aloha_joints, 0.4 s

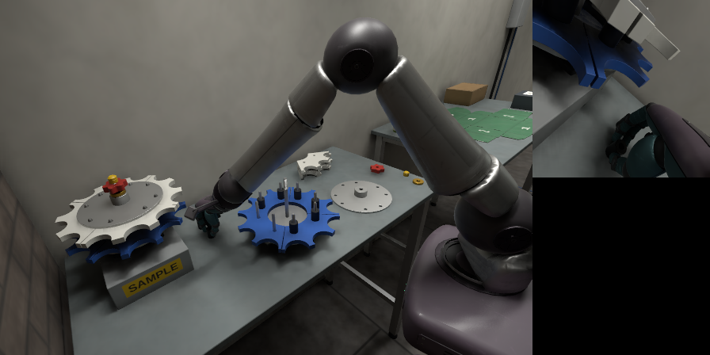R joints -25 42 -8 95 -79 15 103, 653 148 877, 14 -2 -99, 98 -15 14, 14, tips 16 32 123, 24 61 125, 6 62 125, -10 40 63, -21 40 57. Torso joints 645. Base. Camera 112 516 1374, 57 -67 -48, -79 -61 -8
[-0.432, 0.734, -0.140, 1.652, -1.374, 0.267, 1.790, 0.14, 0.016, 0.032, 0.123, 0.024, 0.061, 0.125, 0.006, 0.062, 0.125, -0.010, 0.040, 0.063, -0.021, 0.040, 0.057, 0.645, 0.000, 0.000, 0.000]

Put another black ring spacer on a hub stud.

[-0.364, 0.623, -0.039, 1.681, -1.224, 0.352, 1.594, 0.00, 0.016, 0.046, 0.119, 0.023, 0.053, 0.123, 0.005, 0.054, 0.122, -0.010, 0.040, 0.060, -0.021, 0.040, 0.055, 0.645, 0.000, 0.000, 0.000]
